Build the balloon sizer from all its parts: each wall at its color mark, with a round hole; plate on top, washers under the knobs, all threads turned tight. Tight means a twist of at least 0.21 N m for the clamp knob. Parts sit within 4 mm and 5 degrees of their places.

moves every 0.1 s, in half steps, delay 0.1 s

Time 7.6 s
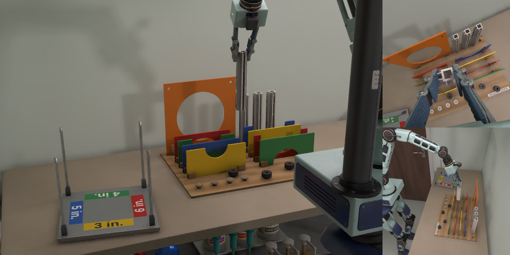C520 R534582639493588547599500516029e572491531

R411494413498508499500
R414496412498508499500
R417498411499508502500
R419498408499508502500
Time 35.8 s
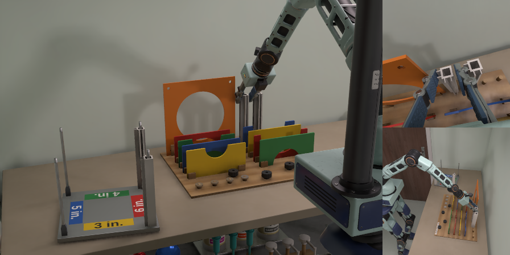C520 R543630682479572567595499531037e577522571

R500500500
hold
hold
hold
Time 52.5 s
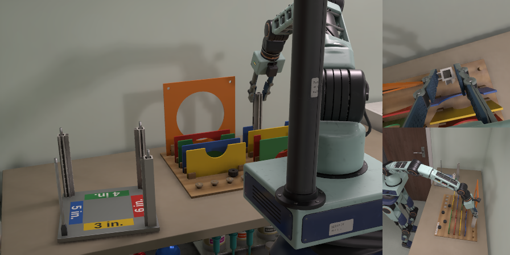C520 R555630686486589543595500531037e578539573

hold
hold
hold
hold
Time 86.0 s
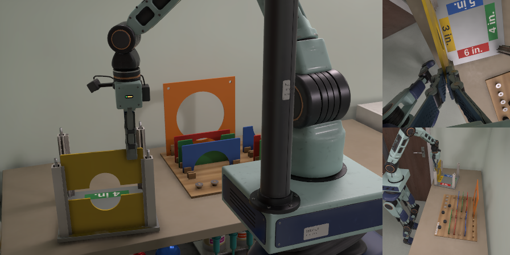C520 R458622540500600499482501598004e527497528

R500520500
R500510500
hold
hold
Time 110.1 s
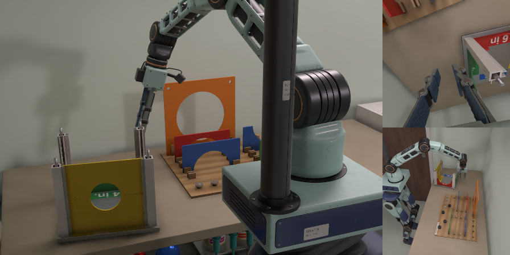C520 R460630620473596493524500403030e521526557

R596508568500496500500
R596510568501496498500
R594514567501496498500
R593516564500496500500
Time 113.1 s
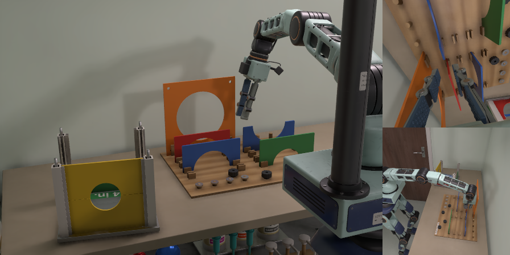C520 R541637664474596490531499405030e576554586

B500483500
B500488500
hold
hold
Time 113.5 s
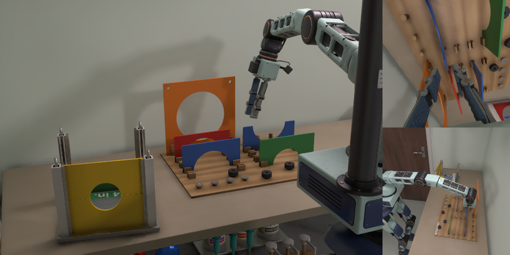C520 R548637667474596490531499405030e584554589

hold
hold
hold
R498526499
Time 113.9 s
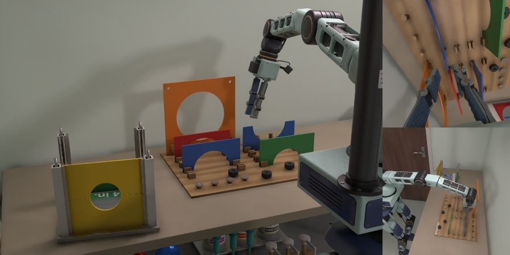C520 R548637667474596490531499405030e584554589

R497552496
R497562496
R500552500501500503500
R500544500
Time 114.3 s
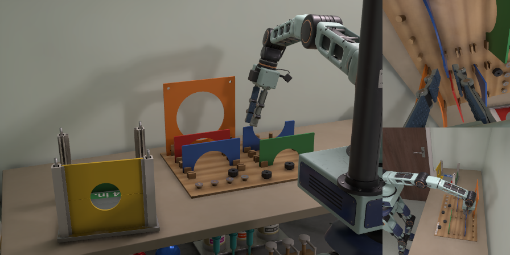C520 R548646666474596490531498405030e583558589

R502534501
R499518502
hold
hold
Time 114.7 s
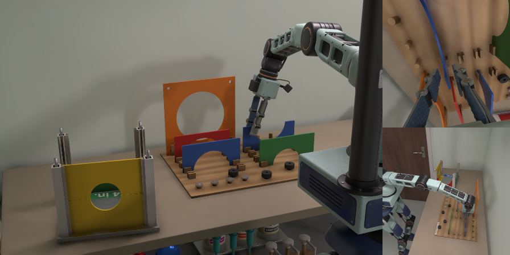C520 R548653666473596490531499405030e584562590

R500500500501500498470
hold
hold
hold
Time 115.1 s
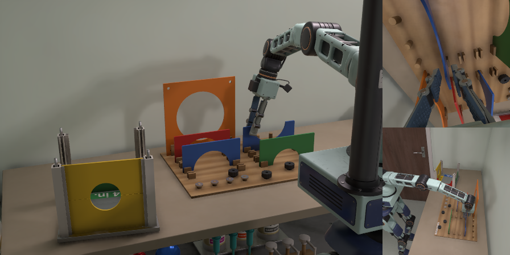C520 R548653666474596491532499405020e584562590

hold
hold
hold
hold
R500476500
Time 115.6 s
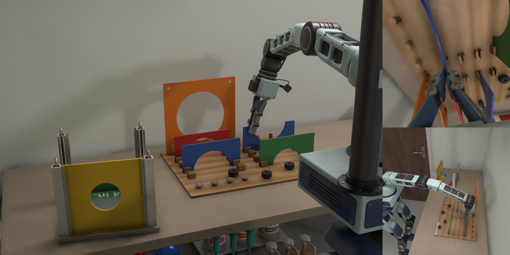C520 R548653666474596491532499405004e584562590

R497450496
R488426483500494500500
R476416463500488500500
R458420441498482499500
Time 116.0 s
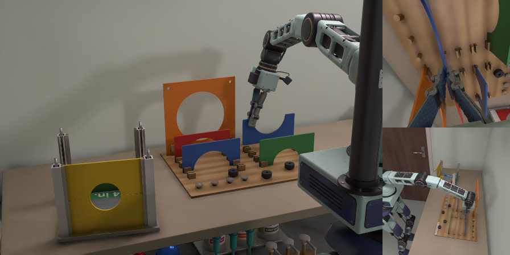C520 R547644665474596490533500406004e584554588

R445430423498476499500
R436444414498472499500
R435450411498468499500
R435456407498466499500
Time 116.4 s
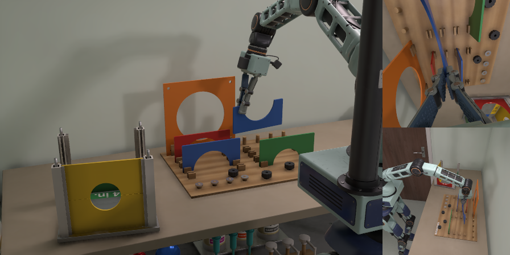C520 R536629650476596486548500412004e580533580

R434460409498466499500
R434462409498464499500
R432462408498462499500
R433462406498462499500
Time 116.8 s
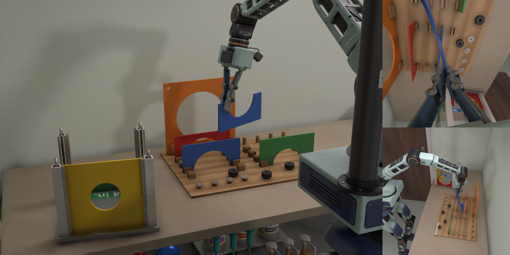C520 R521620630480596480569499427004e574520571

R433464406497462501500
R435464407499460502500
R434464409500460500500
R433464406498460499500e472486470
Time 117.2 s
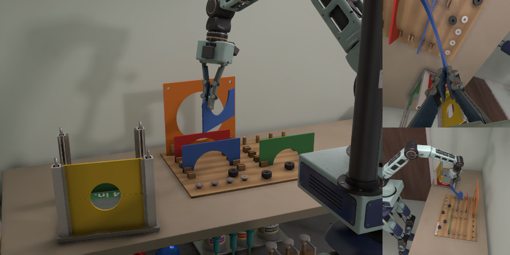C520 R507612610486596475587499450004e568513563

R433466406498460499500e470492474
R435466407498460499500
R432464408500460500500
R434464409500462500500
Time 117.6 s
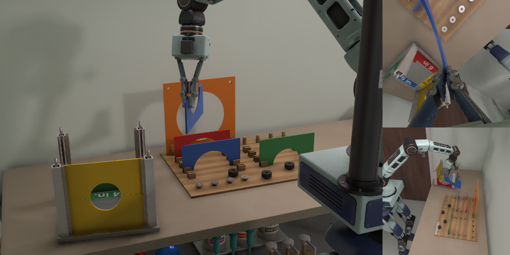C520 R492604589495596471598498479004e561511556

R436464410499462502500
R444470420497466501500
R453476434498472499500
R467484454500480500500
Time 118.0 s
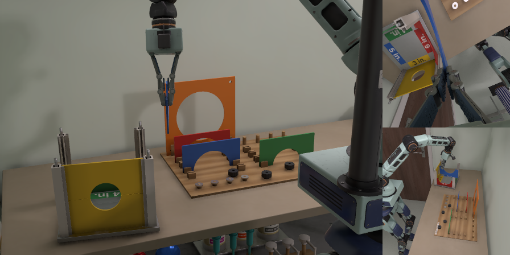C520 R478596571503596471600499507004e552511550

R480488472500486500500
R491492487
hold
hold
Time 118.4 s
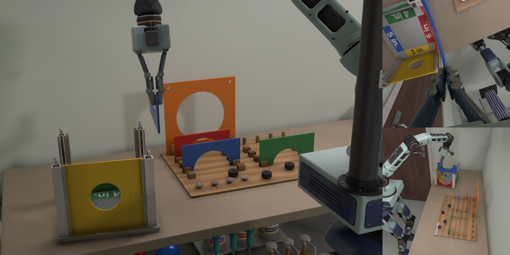C520 R473594563507596471598498518004e547513547

hold
B500501500
B500504500
B500509500
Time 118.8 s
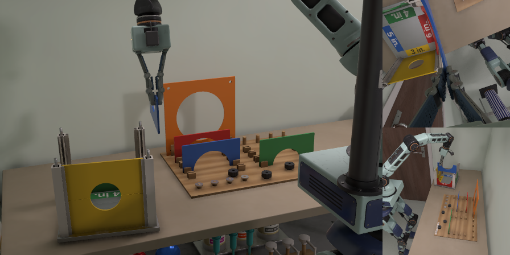C520 R473594563507595471598498518004e547513547

B500514500
B500519500
B500522501
B500525501
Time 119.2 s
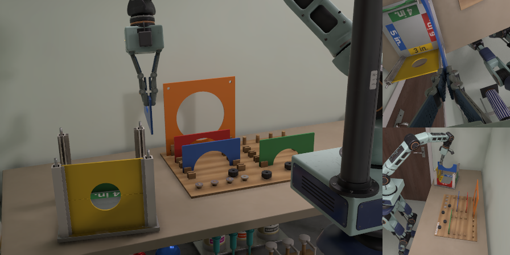C520 R468594562507595471598498518004e542513545

B500529501
B499532500
B499534500
B500536500
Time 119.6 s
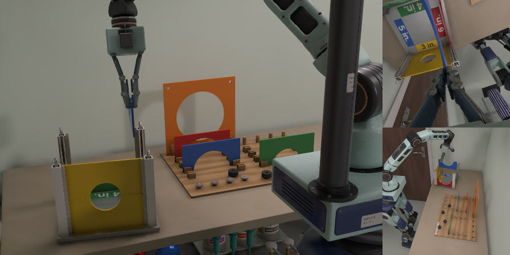C520 R456594557507595471598498518004e531513541

B500537501
B500537501
B500537501
B500536501
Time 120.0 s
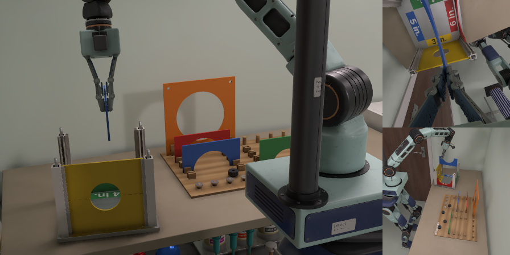C520 R440594551507595471598498518004e515513536

B499536501
B499534500
B500531500
B500528500
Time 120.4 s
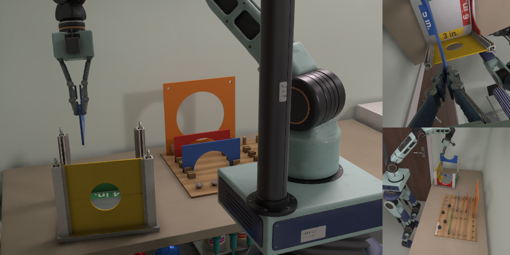C520 R426594546507596471598498519004e501513530

B500525501
B500521501
B500517500
B500513500
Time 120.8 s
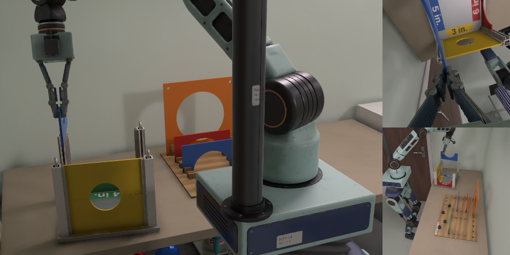C520 R415594542507596471598498519004e490513527

B500509500
hold
hold
hold
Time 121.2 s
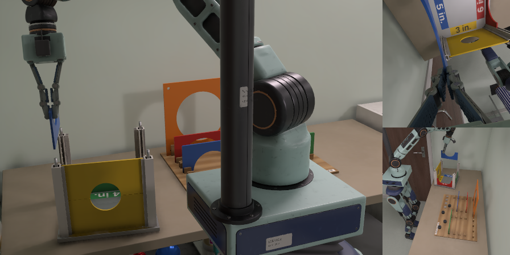C520 R411594541507596471598498519004e486513525

hold
hold
R498524504506500501500
R496544507510500503500
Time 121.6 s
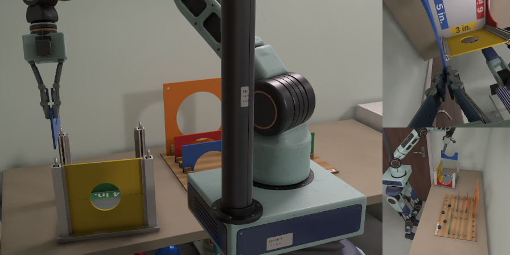C520 R411594541507595471598498519004e486513525

R497546505510502503500
R499534502507502504500
R499522497
R502518496
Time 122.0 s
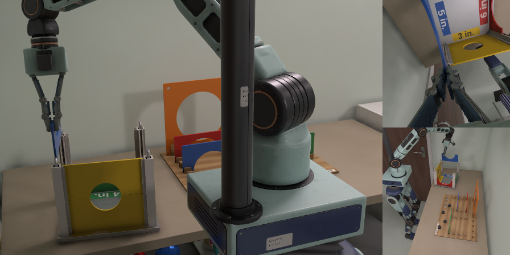C520 R411603542505597477598499518004e486512524

R501518498498500499500
R500522500
R498534504494500499500
R498550508492500498500
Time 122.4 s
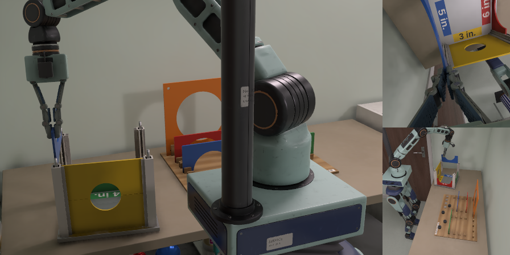C520 R411607541505597477598499518004e486513525

R497568510494500499500
R498582508497500501500
R501592503
R501598503500500500500
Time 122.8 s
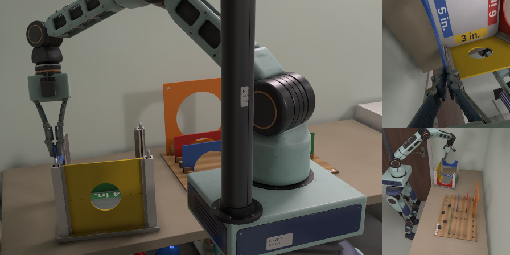C520 R411621543506596472598499518004e482521530

R500598500
R498592499
R500572500
R500550500
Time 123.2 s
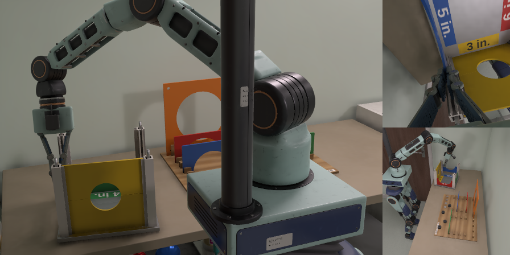C520 R411642543507596471598498519004e477531534

R500534500
R500522500
R500510500
hold
